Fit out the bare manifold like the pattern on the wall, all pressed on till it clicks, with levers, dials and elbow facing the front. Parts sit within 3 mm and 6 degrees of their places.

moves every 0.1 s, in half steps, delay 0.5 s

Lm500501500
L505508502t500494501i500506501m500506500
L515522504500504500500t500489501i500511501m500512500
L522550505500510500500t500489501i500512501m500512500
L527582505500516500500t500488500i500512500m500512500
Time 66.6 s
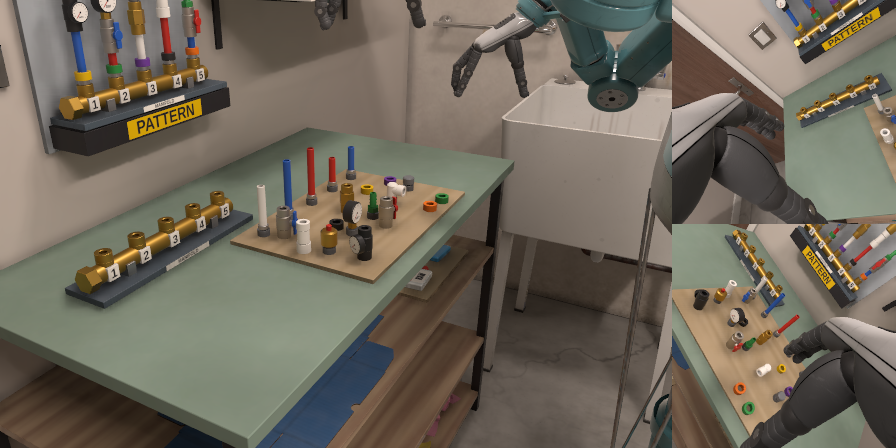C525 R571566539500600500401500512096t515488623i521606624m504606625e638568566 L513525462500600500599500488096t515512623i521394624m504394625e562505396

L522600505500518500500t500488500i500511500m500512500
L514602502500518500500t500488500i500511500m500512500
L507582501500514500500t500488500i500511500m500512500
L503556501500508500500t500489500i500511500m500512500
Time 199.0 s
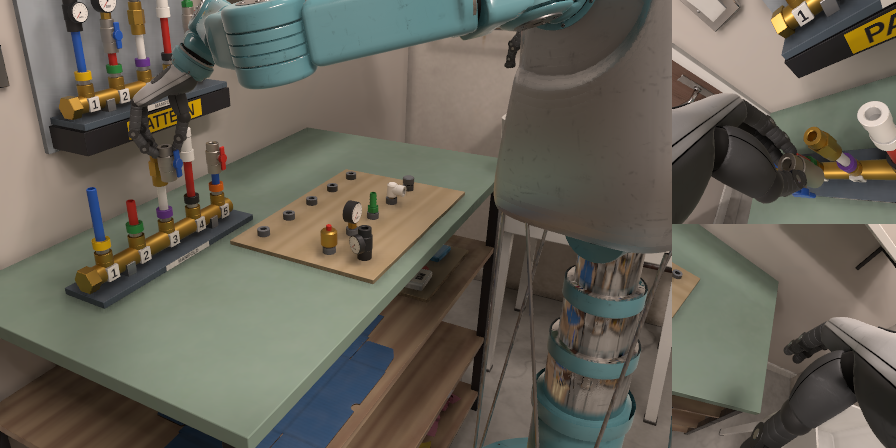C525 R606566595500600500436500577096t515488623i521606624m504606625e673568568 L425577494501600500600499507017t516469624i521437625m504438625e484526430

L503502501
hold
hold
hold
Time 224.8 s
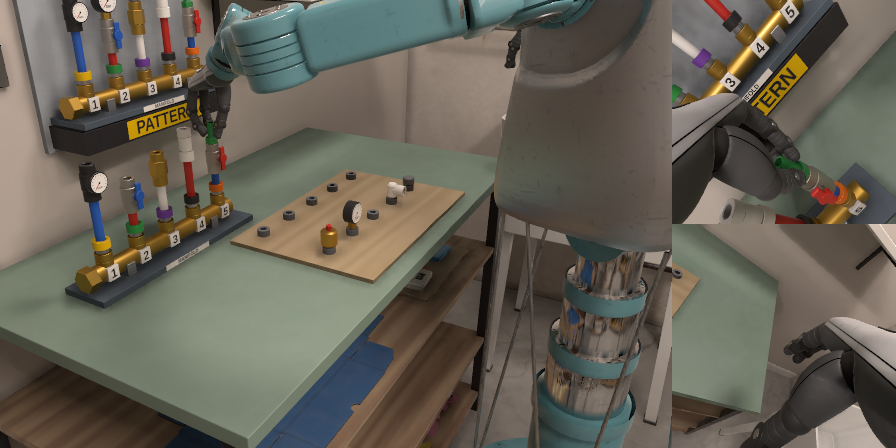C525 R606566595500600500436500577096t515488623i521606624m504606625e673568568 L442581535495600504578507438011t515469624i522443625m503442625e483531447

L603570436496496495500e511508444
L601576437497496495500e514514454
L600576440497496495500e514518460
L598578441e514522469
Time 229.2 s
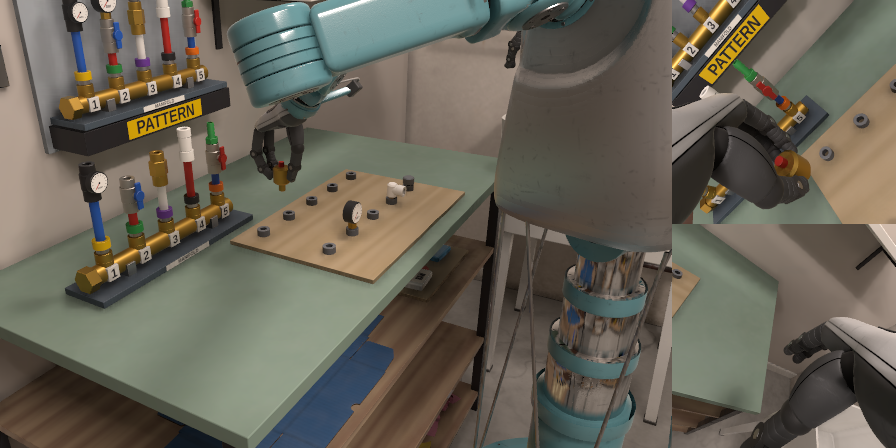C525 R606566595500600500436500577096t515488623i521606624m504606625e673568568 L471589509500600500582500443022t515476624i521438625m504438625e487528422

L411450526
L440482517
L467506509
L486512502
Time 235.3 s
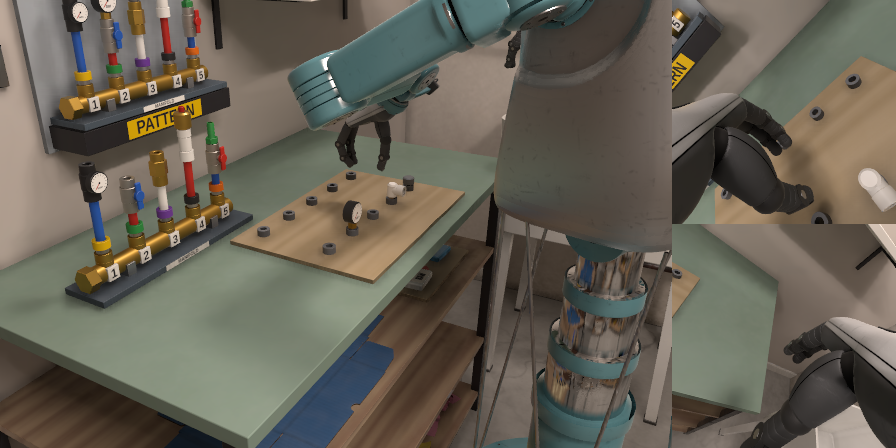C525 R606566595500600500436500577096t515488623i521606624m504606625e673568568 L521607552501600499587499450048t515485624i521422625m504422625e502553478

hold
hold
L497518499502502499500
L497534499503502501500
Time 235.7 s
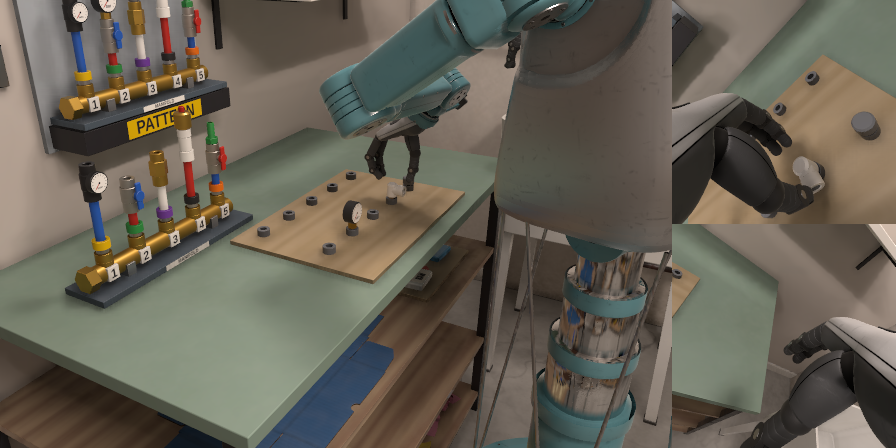C525 R606566595500600500436500577096t515488623i521606624m504606625e673568568 L531613556501600498587499451048t515485624i521422625m504422625e510557485

L499536498503502501500
L500526500t501496500i500502501m500502501
L500514500t501494500i500504501m500504501
Li500505500m500505500
Lt500495500i500506500m500506500
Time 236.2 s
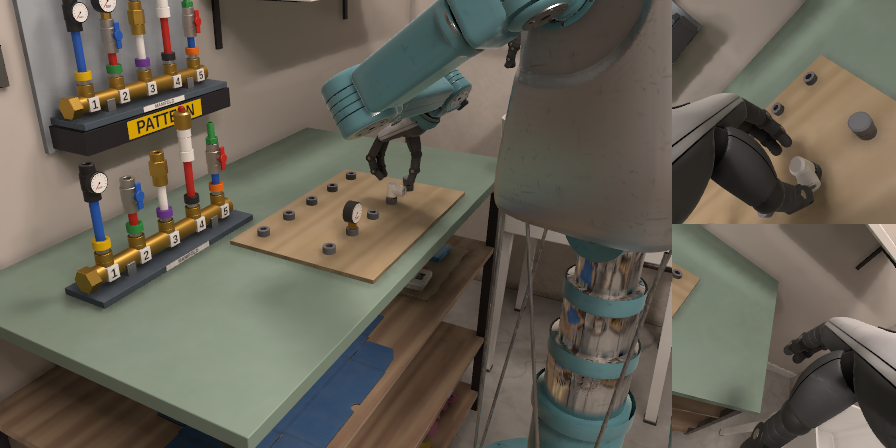C525 R606566595500600500436500577096t515488623i521606624m504606625e673568568 L531615556501600499587499450048t515485624i521422625m504422625e510559484

Lt500496500i500507500m500505500
Lt500496500i500506500m500505500
Lt500496500i500507500m500505500
Lt500501500i500502500m500505500
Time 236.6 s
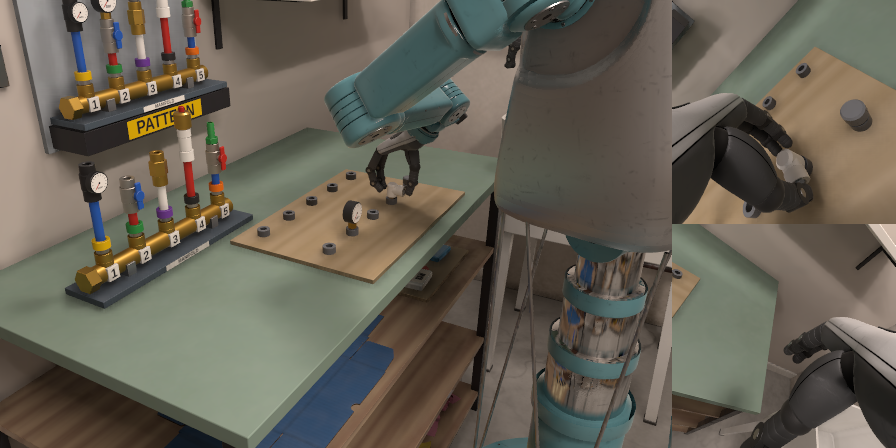C525 R606566595500600500436500577096t515488623i521606624m504606625e673568568 L531620556500600500586500450041t515481624i521425626m504425626e511560483

Lt500496499i500505498m500501499
Lt501486497i500511497m500503498
Lt502477493i500515495m500506497
Lt502476493i499517495m500507498
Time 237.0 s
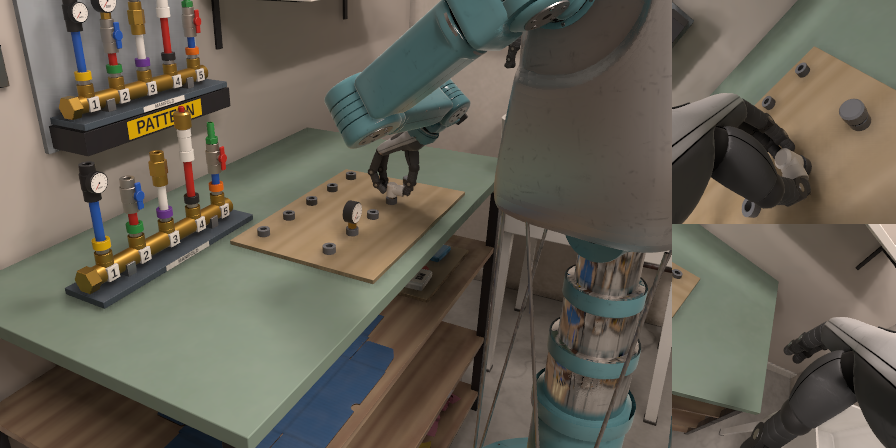C525 R606566595500600500436500577096t515488623i521606624m504606625e673568568 L531620556500600500586500450031t515477625i521431626m504431626e511560483

L500496500i499518495m500508498
L500482500m501508497
L500464500i499518494
L491432495e475470503
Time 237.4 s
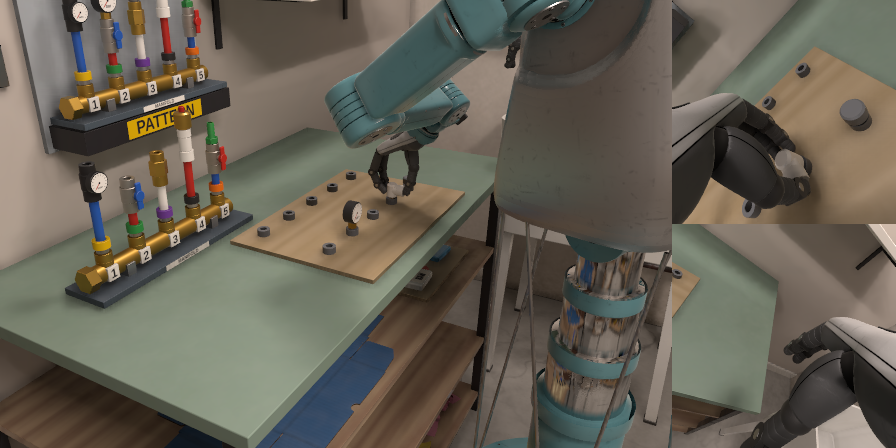C525 R606566595500600500436500577096t515488623i521606624m504606625e673568568 L531620556500600500587500450028t515475624i521432626m504432625e511560483

L474406488e461458496
L446402475e444454475
L420412462e435454451
L402426451e434452430
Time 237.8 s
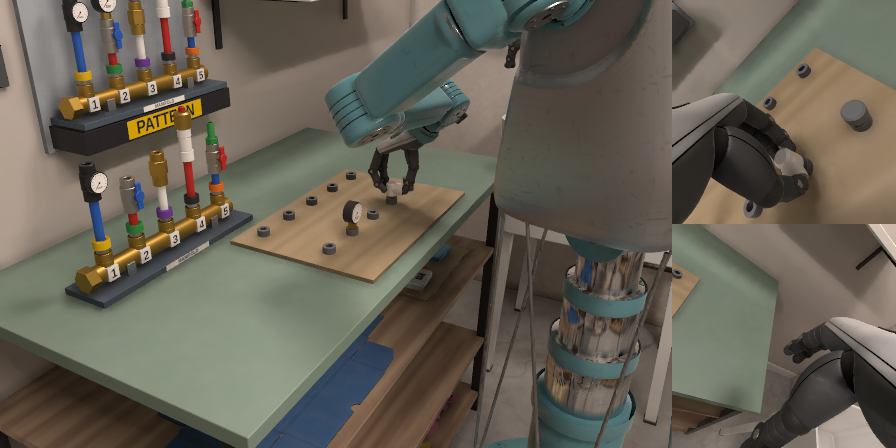C525 R606566595500600500436500577096t515488623i521606624m504606625e673568568 L530618555500600500586500450026t516474624i522433626m504433625e510559483

L392440445e438452416
L387450443e447454410
L385454444e455454409
L385452444e464452409
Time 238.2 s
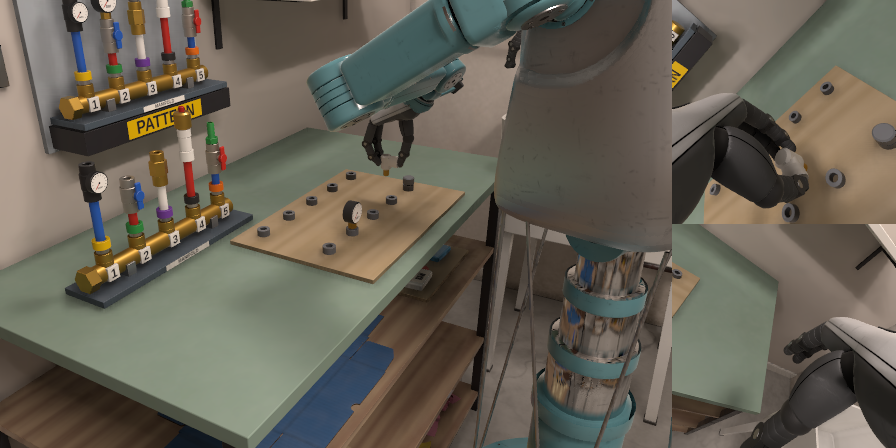C525 R606566595500600500436500577096t515488623i521606624m504606625e673568568 L523599552500600500586500450026t516474624i521433626m504433625e499550478

R500500500 L387452443e474452411
L387452443e483454417
L385454444e490456423
L385454444
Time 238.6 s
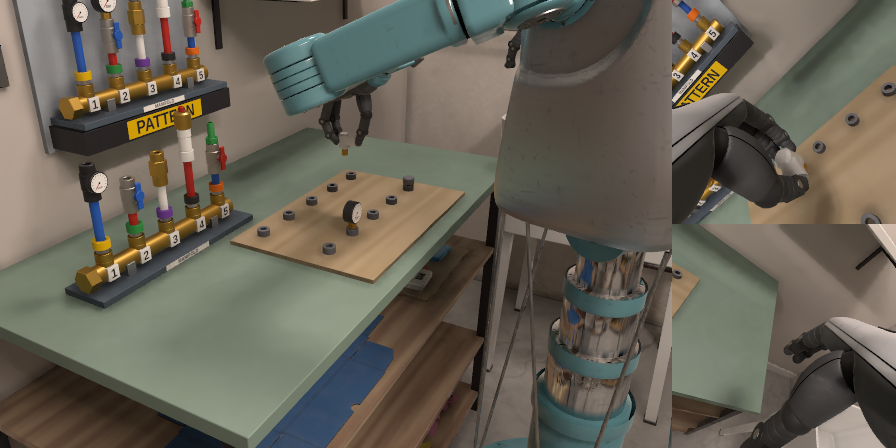C525 R606566595500600500436500577096t515488623i521606624m504606625e673568568 L500587540501600500586500450026t516474624i521433626m504433625e487540459

L387454443500498500500
L387452443
L385454444
L385462444
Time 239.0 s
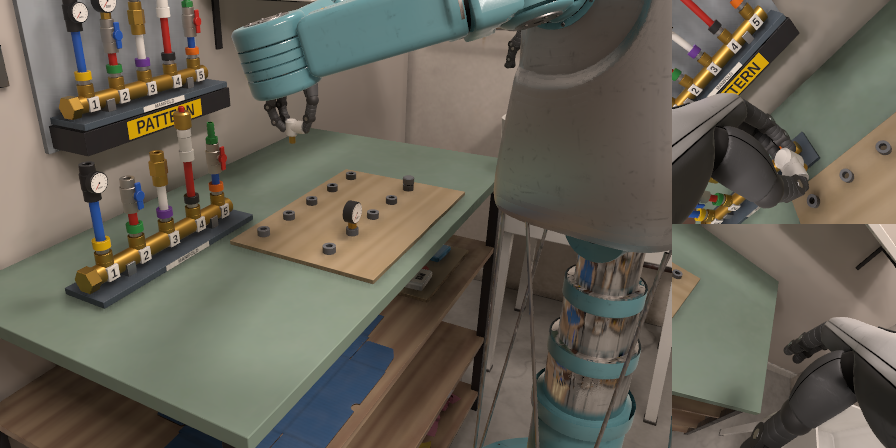C525 R606566595500600500436500577096t515488623i521606624m504606625e673568568 L476577528501600500586499450026t516474624i521433626m504433625e483530441

L388476445
L407510453
L432542463
L462550480
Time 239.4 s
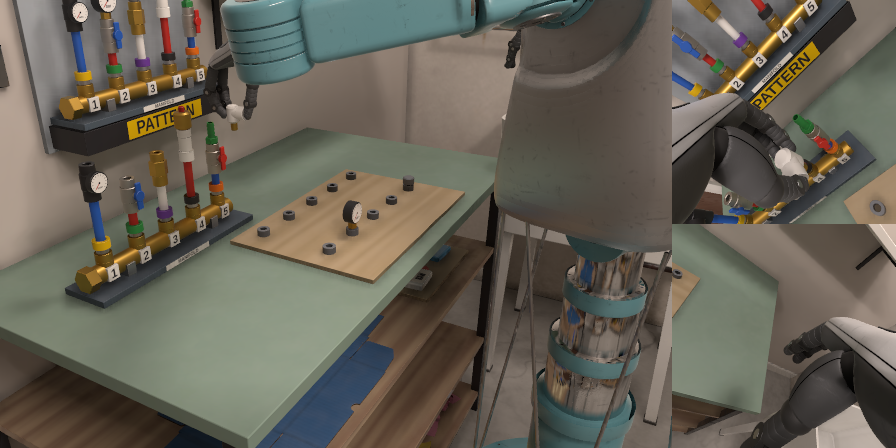C525 R606566595500600500436500577096t515488623i521606624m504606625e673568568 L451567516501600500587499450026t516474624i521433626m504433625e484523430

L486538493e500504500
L498520501
hold
hold
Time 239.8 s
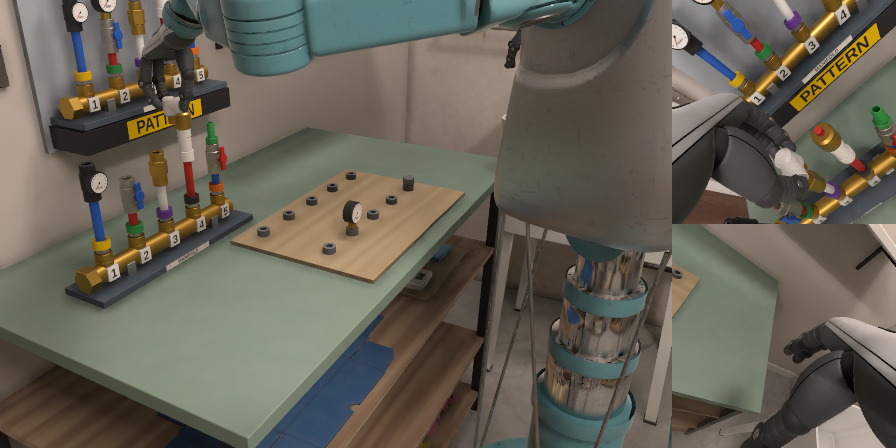C525 R606566595500600500436500577096t515488623i521606624m504606625e673568568 L430565505501600500587499450026t516474624i521433626m504433625e484523428

L502502499t502475492i499520493m500509497
L502506499499506503500t503471490i499523492m500510497
L502508499500510504500t503470489i499523491m501510496
L500510500500508504500m501510496
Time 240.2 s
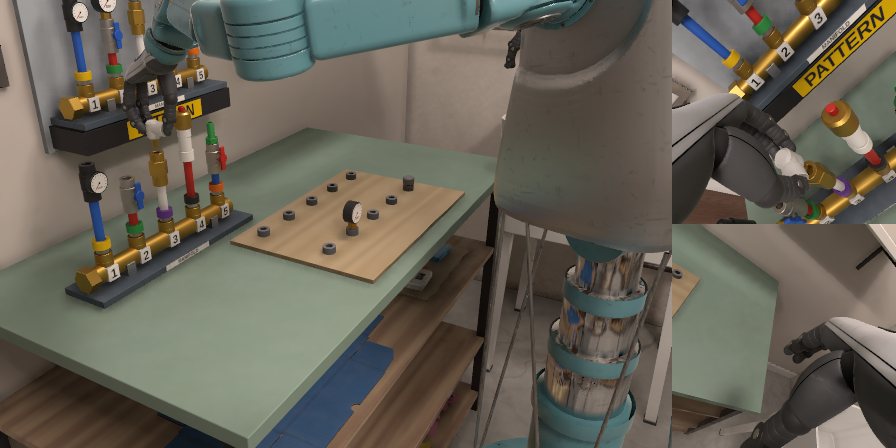C525 R606566595500600500436500577096t515488623i521606624m504606625e673568568 L427572503501600500587499450026t516474624i521433626m504433625e484523428

L500512500501504502500i498523491
L501512502
L500512500
L500512500
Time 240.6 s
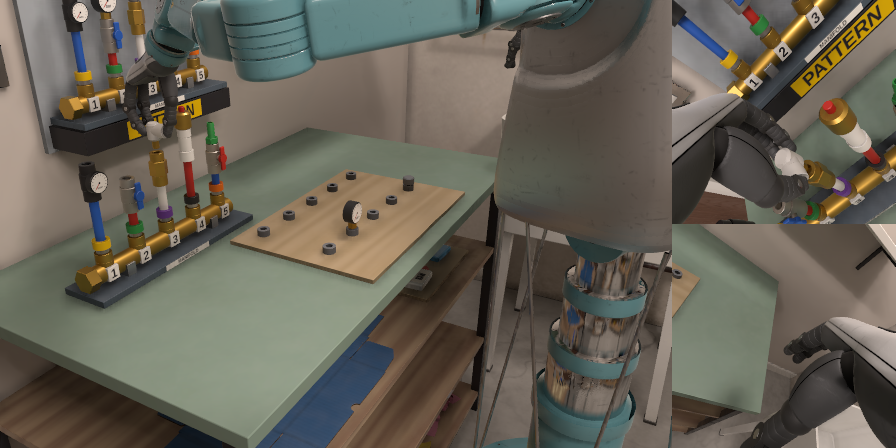C525 R606566595500600500436500577096t515488623i521606624m504606625e673568568 L427573503499600500585501447025t516473624i522433626m504433625e484524427

L500512500
L501512502
L502512499
L502512499
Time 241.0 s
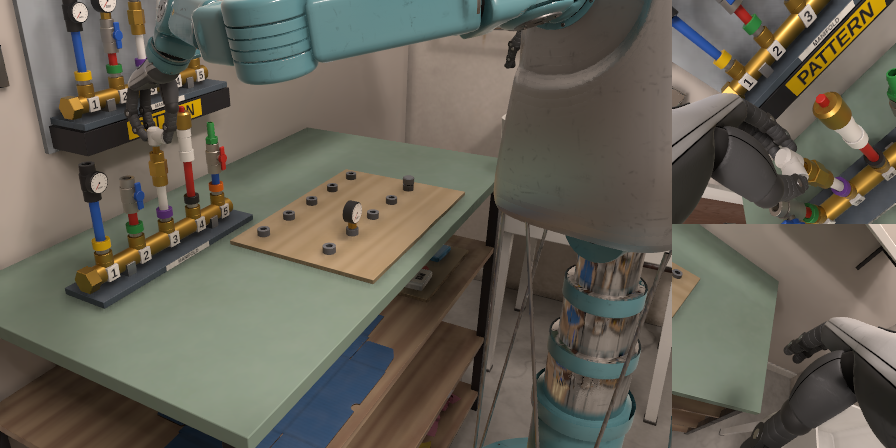C525 R606566595500600500436500577096t515488623i521606624m504606625e673568568 L427575503498600500584502446025t516473624i522433626m504433625e484524427

L502516499
L502520499
L504524498
L503528496
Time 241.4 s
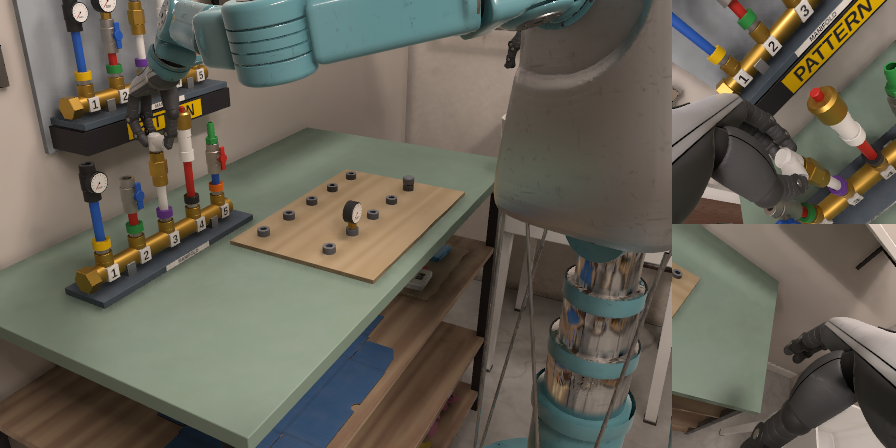C525 R606566595500600500436500577096t515488623i521606624m504606625e673568568 L427577503498600500584502446025t515473624i522433626m504433625e485525427

L505532496
L505538496
L505542496
L505546496
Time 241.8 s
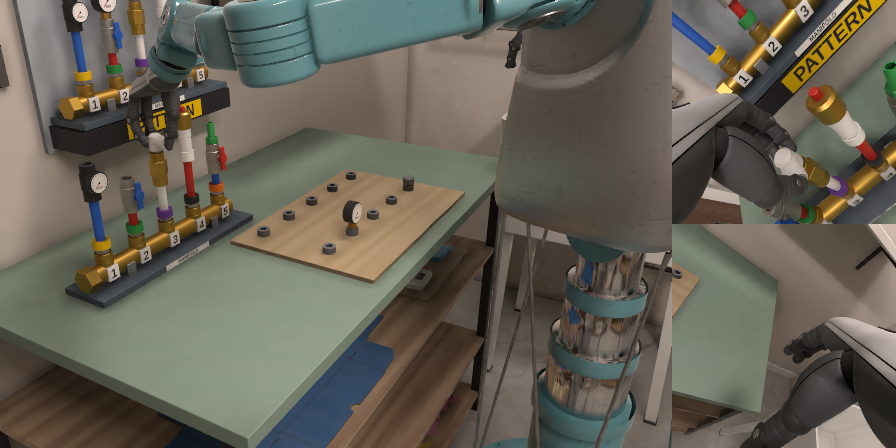C525 R606566595500600500436500577096t515488623i521606624m504606625e673568568 L427578503497600501584503446025t515473624i522434625m504433625e485525426

L505550496
L506554495
L496504500499500498500
L496504502496500497500
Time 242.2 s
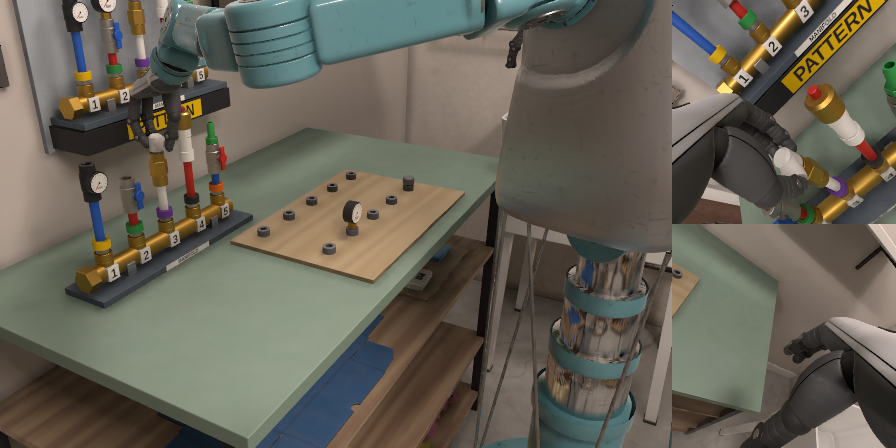C525 R606566595500600500436500577096t515488623i521606624m504606625e673568568 L427578503497600502584504446025t515473623i522433625m504433624e485526426

hold
Li498522493m500510497
hold
hold
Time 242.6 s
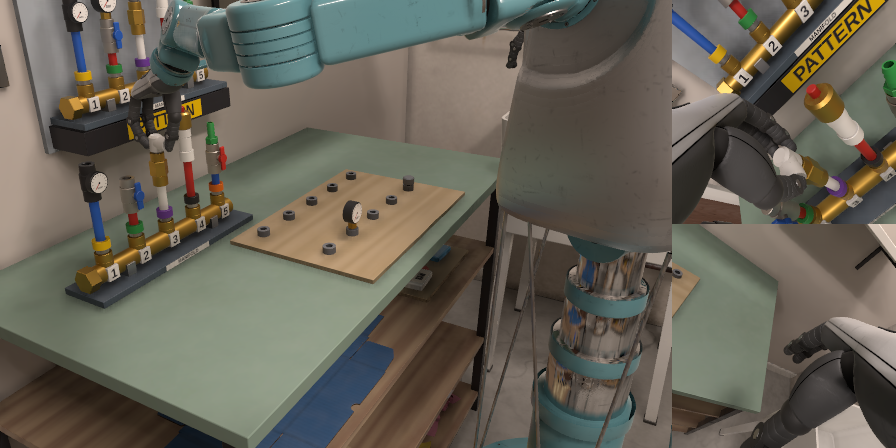C525 R606567595500600500436500577096t515488623i521606624m504606625e673568568 L427578503497600502584504446025t515472623i522433625m504432625e485526426

L502506499496502497500t502481494i498515495m501507497
L502504499t500495499i500504499m500502499
L500502500499500498500t500501500i500499500m500499500
L500500500t500501500i500499500m500499500
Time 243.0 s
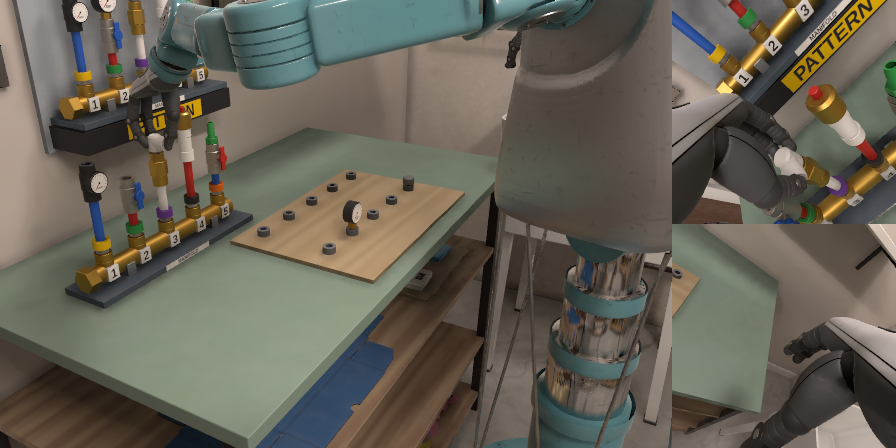C525 R606566595500600500436500577096t515488623i521606624m504606625e673568568 L427578503497600501584503446025t515472623i522433626m504433625e485526426

L502486499t500501500i500498500m500498500
L507468501t500502500i500498500m500498500
L529444506t500507500i500493499m500494500
L561434513t501500500i499499499m501500499
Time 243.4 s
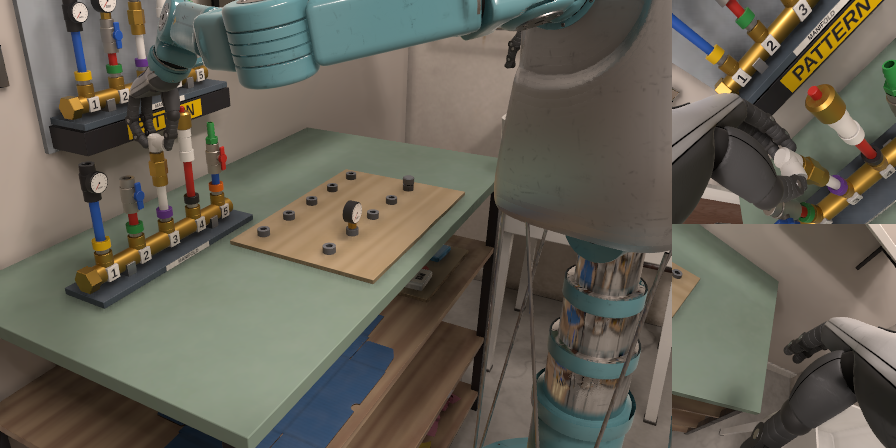C525 R606566595500600500436500577096t515488623i521606624m504606625e673568568 L427578503498600500584502446027t514474623i522432626m503432625e485525427

L597464518499498498500t501498501i499502500m501502500
L620508525i499504500m500504500
L630538527
L630548527499498498500m500501500
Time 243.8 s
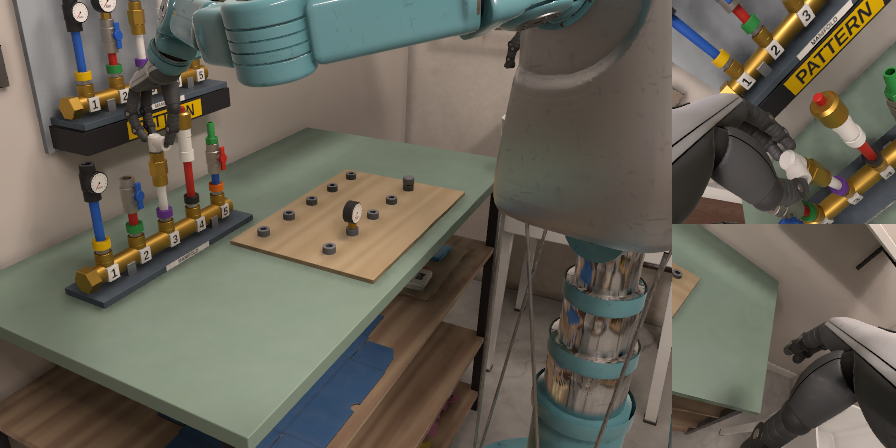C525 R605566595500600500436500577096t515488623i521606624m504606625e673568568 L429571504498600500584501446035t514478623i522428626m503427625e485524425

L630552527498498496500e497522521
L629552525498498496500
L627552526499498498500
L627556526499498498500
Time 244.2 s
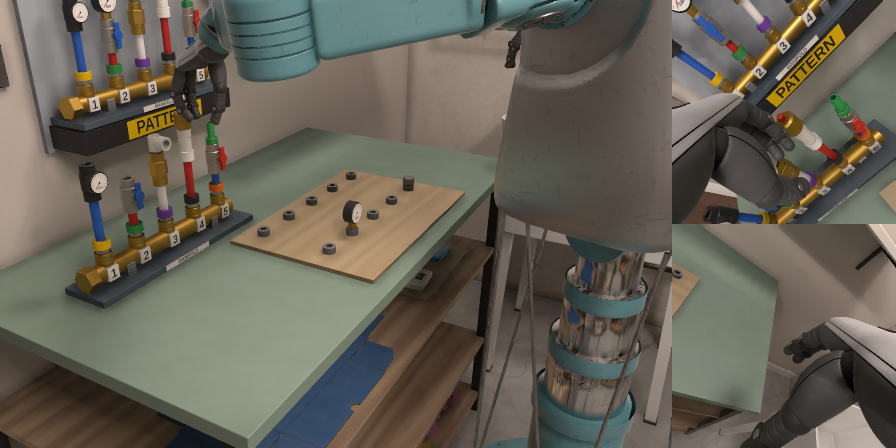C525 R606566595500600500436500577096t515488623i521606624m504606625e673568568 L453570509499600500585501447031t515476624i521429625m504430625e485524423

L623566526499498498500
L613576524498498496500
L588584518e521562554
L559586512e521550536
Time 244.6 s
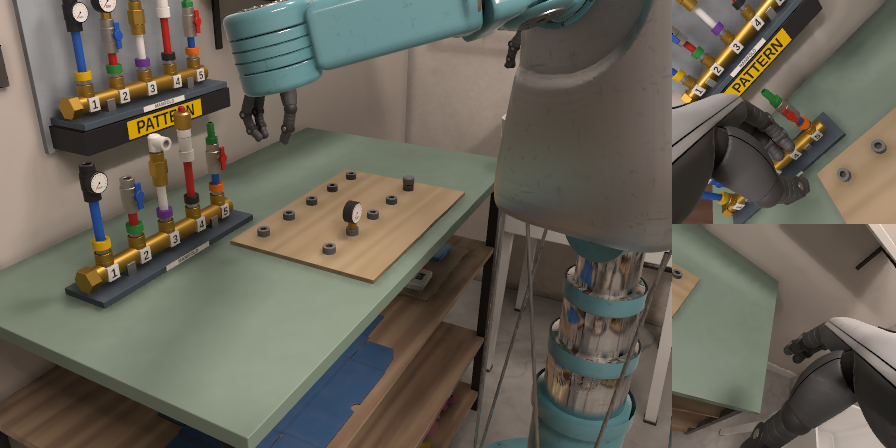C525 R606566595500600500436500577096t515488623i521606624m504606625e673568568 L480581514500600499585500448031t515476624i521430625m504430625e485530430

L531570505
L512548501
L502522499
L500506500
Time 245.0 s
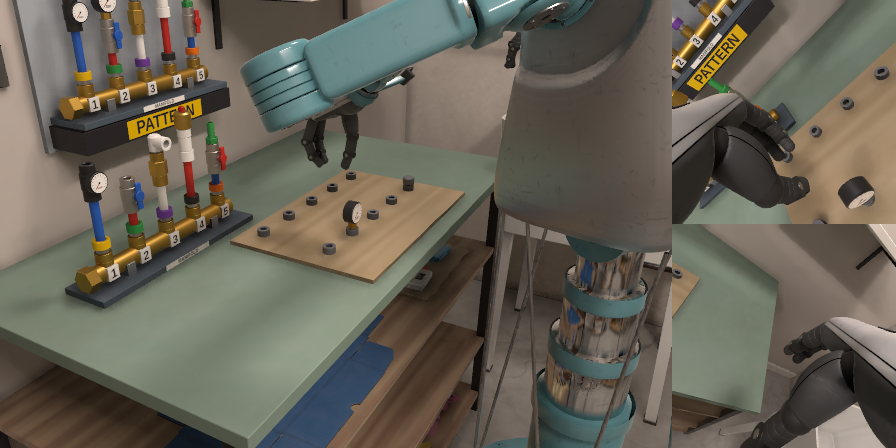C525 R606566595500600500436500577096t515488623i521606624m504606625e673568568 L504596519501600499586498449031t515476624i521430625m504430625e488545443

hold
L500500500500498500500
hold
hold
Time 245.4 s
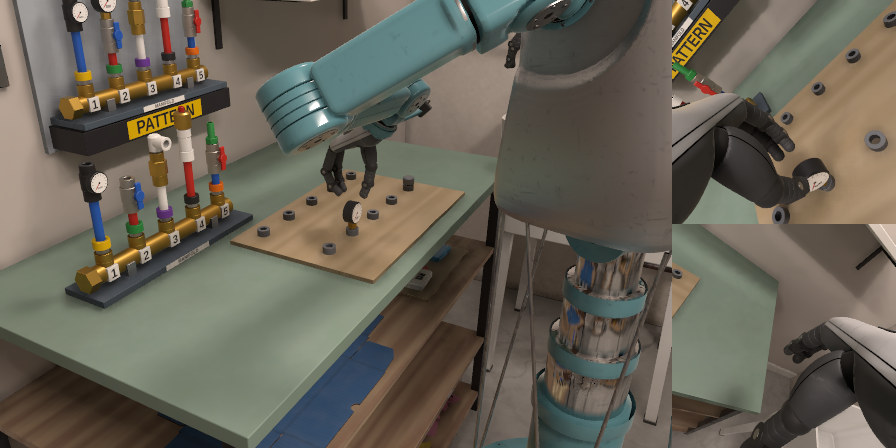C525 R606566595500600500436500577096t515488623i521606624m504606625e673568568 L508607520501600499586498449031t515476624i521430625m504430625e491550445

L498514501
L498530501503500501500
L500542500
L500544500503498501500
L500534500501498502500
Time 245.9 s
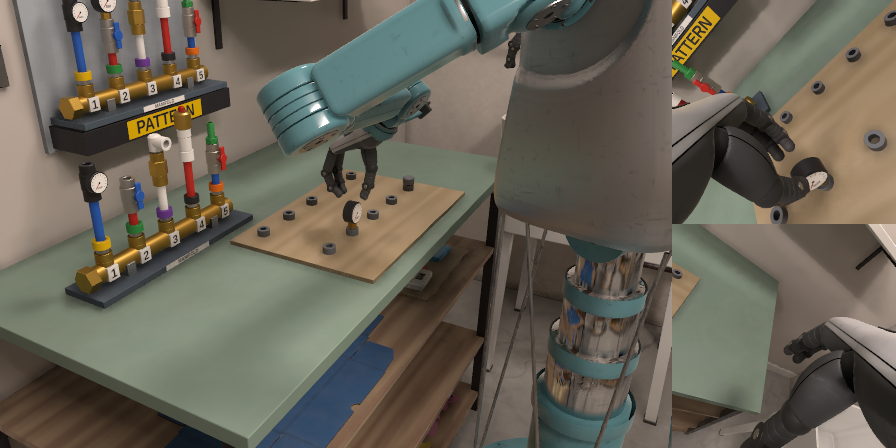C525 R606566595500600500436500577096t515488623i521606624m504606625e673568568 L508607520501600499587498450031t515476624i521430625m504430625e491550445

L500522500t500498500i500503500m500503500
Lt500495500i500505500m500505500
Li500505500m500505500
L500500500t500495500i500505500m500505500
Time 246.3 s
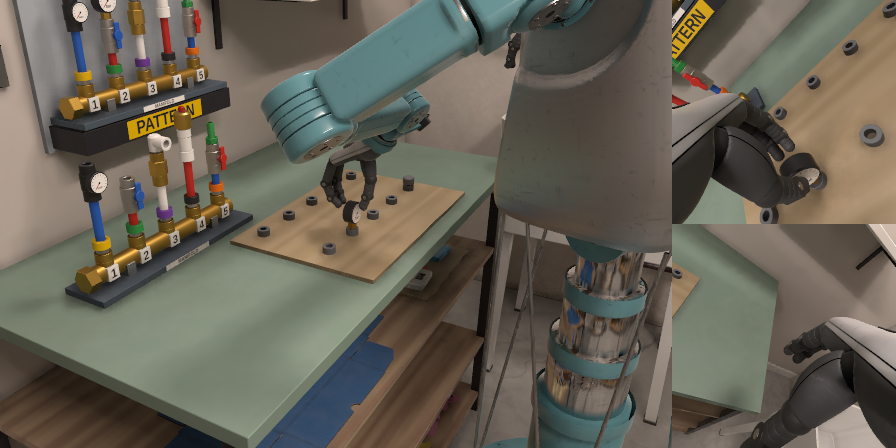C525 R606566595500600500436500577096t515488623i521606624m504606625e673568568 L508615520501600500587499450031t515476624i521430625m504430625e493553445

Lt500496500i500505500m500505500
Lt500496500i500505500m500505500
Lt500501500i500506500m500501500
Lt500492498i500505499m500502499
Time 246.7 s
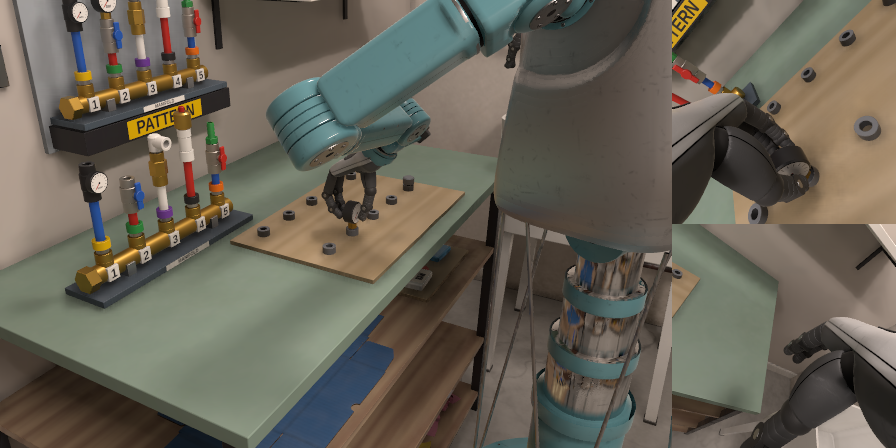C525 R606566595500600500436500577096t515488623i521606624m504606625e673568568 L508618520500600500587500451023t515472624i521434625m504434625e494555445

Lt501482494i499509496m500504498
Lt503474491i499513494m500507497
L500498500t503476492
L500482500t503477492i499515495m501508497
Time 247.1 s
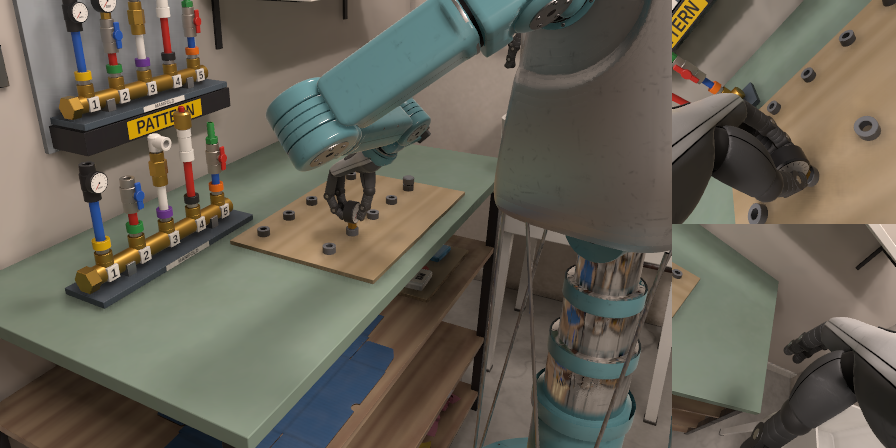C525 R606566595500600500436500577096t515488623i521606624m504606625e673568568 L508618520500600500587500451017t515471625i521439626m504438626e494555445

L497460499e487478500
L479432492
L456410486
L424410474
